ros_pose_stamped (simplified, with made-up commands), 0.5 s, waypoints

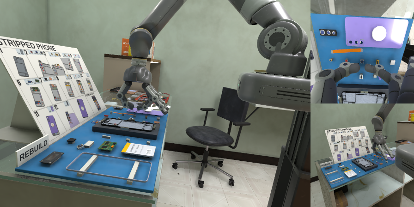R 537 47 44, 0 0 -100, -97 -26 0, 11, tips 0 -18 158, 30 125 157, 0 16 160, -30 125 157. Base. Camera 192 749 240, 34 -92 -21, -93 -37 10
pose: {position: {x: 0.5375, y: 0.0471, z: 0.0438}, orientation: {x: 0.793, y: -0.610, z: 0.002, w: 0.000}}
gripper: {position: 0.0110}
thumb: {thumb_x: 0.0000, thumb_y: -0.0180, thumb_z: 0.1580}
index: {index_x: 0.0303, index_y: 0.1251, index_z: 0.1565}
middle: {middle_x: 0.0000, middle_y: 0.0163, middle_z: 0.1603}
ring: {ring_x: -0.0303, ring_y: 0.1251, ring_z: 0.1566}
base: {forward: 0.0000, left: 0.0000, turn_left: 0.000}

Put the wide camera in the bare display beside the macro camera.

pose: {position: {x: 0.5364, y: 0.0461, z: 0.0220}, orientation: {x: 0.792, y: -0.611, z: -0.001, w: 0.001}}
gripper: {position: 0.0109}
thumb: {thumb_x: 0.0000, thumb_y: -0.0179, thumb_z: 0.1581}
index: {index_x: 0.0303, index_y: 0.1250, index_z: 0.1566}
middle: {middle_x: 0.0000, middle_y: 0.0164, middle_z: 0.1602}
ring: {ring_x: -0.0303, ring_y: 0.1250, ring_z: 0.1567}
base: {forward: 0.0001, left: 0.0000, turn_left: 0.000}
